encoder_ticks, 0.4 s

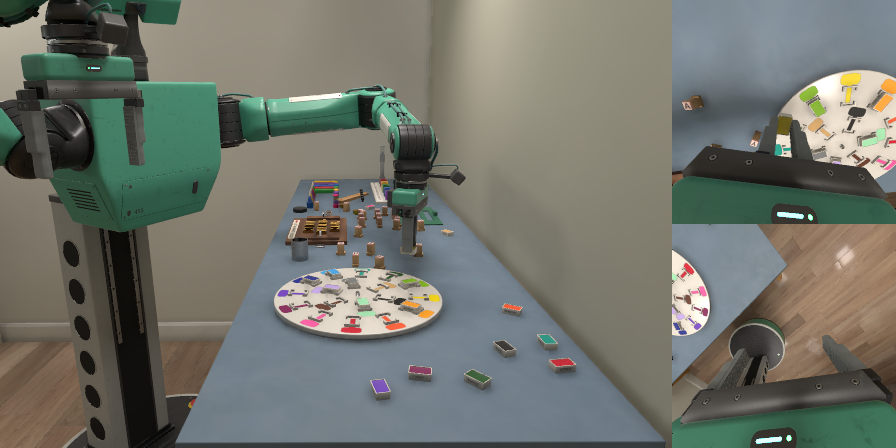R joints 147 66 -124 116 -63 98 -135, 451 -363 310, 0 0 -100, 0 -100 0, 110. L joints 97 39 -103 95 95 -81 65, 619 202 81, -1 0 -100, 17 -99 0, 19. Torso joints 573. Base. Camera 1021 -722 387, -51 82 -25, 85 53 -1
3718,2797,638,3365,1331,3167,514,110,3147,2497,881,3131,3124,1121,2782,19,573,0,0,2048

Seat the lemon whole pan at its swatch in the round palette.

3719,2797,639,3365,1333,3168,515,110,3127,2333,890,2959,3140,1125,2916,13,572,0,0,2048
